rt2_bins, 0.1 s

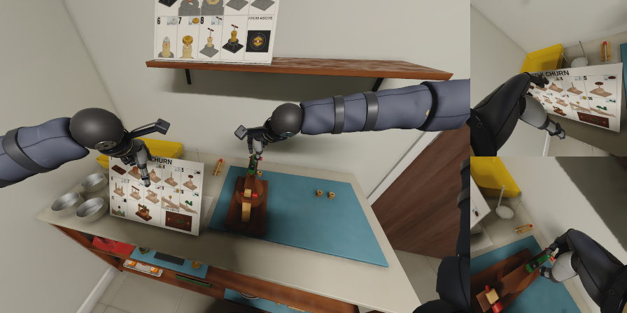R 553 -143 308, 9 1 -100, 98 16 9, 16, tips 15 25 125, 15 68 125, 6 44 74, -10 40 66, -21 39 59. L 521 200 316, 0 0 -100, -96 -26 0, 96, tips 15 13 123, 24 -106 124, 6 -106 125, -10 -40 66, -21 -39 59. Base. Camera 135 -13 648, 77 -12 -63, -15 -99 0

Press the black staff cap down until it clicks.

0 128 128 127 128 131 128 213 128 128 128 128 128 128 128 128 128 128 128 128 128 128 128 128 128 128 128 128 128 0 128 128 128 128 128 128 128 128 128 128 128 128 128 128 128 128 128 128
